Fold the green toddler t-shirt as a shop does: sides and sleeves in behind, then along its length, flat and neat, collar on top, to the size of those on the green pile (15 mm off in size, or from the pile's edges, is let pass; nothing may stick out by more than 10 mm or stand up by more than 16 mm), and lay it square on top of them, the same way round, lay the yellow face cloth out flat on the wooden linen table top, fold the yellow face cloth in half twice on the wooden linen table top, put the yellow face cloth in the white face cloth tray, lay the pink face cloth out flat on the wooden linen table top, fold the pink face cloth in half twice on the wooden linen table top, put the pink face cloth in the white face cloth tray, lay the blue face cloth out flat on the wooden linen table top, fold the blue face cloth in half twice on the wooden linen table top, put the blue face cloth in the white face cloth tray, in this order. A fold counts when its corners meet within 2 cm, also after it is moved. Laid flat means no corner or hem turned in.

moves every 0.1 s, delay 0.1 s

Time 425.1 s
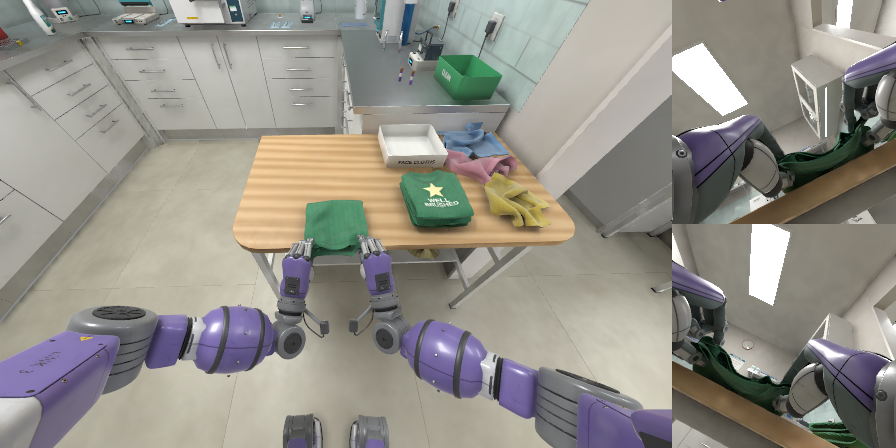C551 R510619331476521595499402521001t516535625i516560625m506543574r490540566e575595246 L478619330518520596501598479000t516464622i516444623m507456568r490460560e414586266 E500552

R500502499t501516495i502485495m500500497r500500497 L500501500i502511496m500500497
Rt501516494i502485494m500500497r500500497 Lt500488496
Rm500500497r500500497 Lm500499498r500499499
Rt501515494i503486494m500500497r500500497
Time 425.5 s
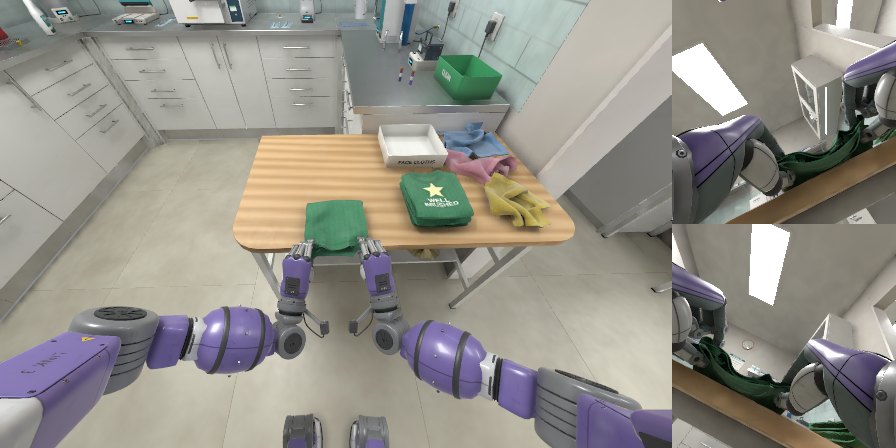C551 R510620331476521595499402521000t516539624i516556625m506544572r490540564e575595246 L478620330518520596501598479000t516464623i517444623m507456564r490459557e415587266 E500552

Rm500500497r500500497 L500501499r500498499
Rm500500497r500500497
R500501500m500500497r500501497
Rm500500497
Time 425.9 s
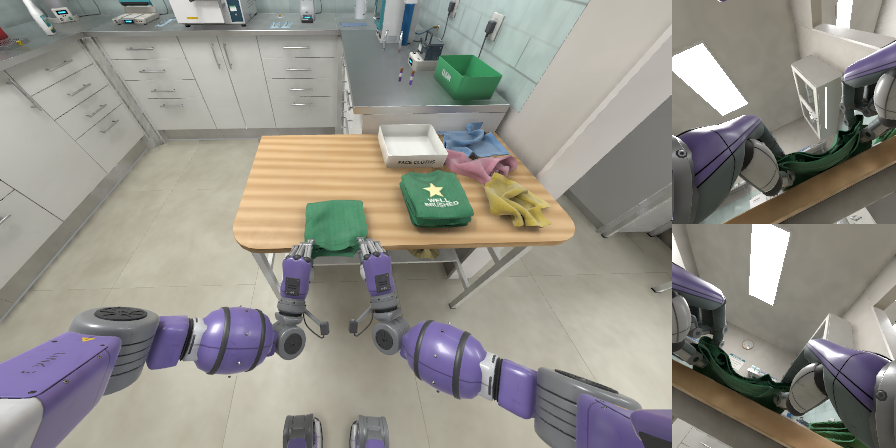C551 R510620331476521595499402521000t516539624i517556625m506544568r490540560e575595246 L478620330518520596501598479000t516464623i517444623m507455563r490457556e415587266 E500552

Rm500500497r500501498
Rm500500497r500501498
Rm500501498
Rr500501499
